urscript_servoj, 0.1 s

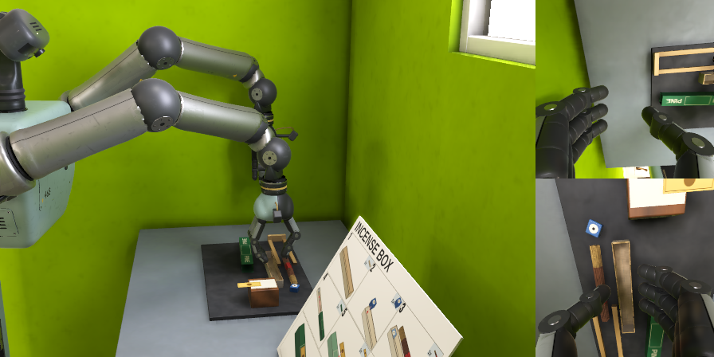R joints 115 -10 -130 62 -61 41 -25, 614 41 77, 0 -1 -100, -99 -16 0, 32, tips 0 -26 145, 23 24 147, 0 24 147, -23 24 147. L joints 131 -16 129 87 66 40 -67, 583 343 171, 0 0 -100, 0 -100 0, 39, tips 0 29 145, 23 -28 147, 0 -28 147, -23 -28 147. Torso joints 592. Base. Camera 613 -1276 637, -1 96 -28, 100 1 0
servoj([2.0083, -0.1818, -2.2610, 1.0816, -1.0686, 0.7242, -0.4354]) # right
rq_move(190) # right
set_thumb([0.000, -0.026, 0.145]) # right
set_index([0.023, 0.024, 0.147]) # right
set_middle([0.000, 0.024, 0.147]) # right
set_ring([-0.023, 0.024, 0.147]) # right
servoj([2.2794, -0.2736, 2.2505, 1.5255, 1.1513, 0.6936, -1.1642]) # left
rq_move(176) # left
set_thumb([0.000, 0.029, 0.145]) # left
set_index([0.023, -0.028, 0.147]) # left
set_middle([0.000, -0.028, 0.147]) # left
set_ring([-0.023, -0.028, 0.147]) # left
set_torso([0.592])
set_base([0.000, 0.000, 0.0000])

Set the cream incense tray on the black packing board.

servoj([1.9763, -0.1788, -2.2503, 1.0708, -1.0784, 0.6944, -0.4474]) # right
rq_move(189) # right
servoj([2.2786, -0.2735, 2.2510, 1.5245, 1.1509, 0.6937, -1.1637]) # left
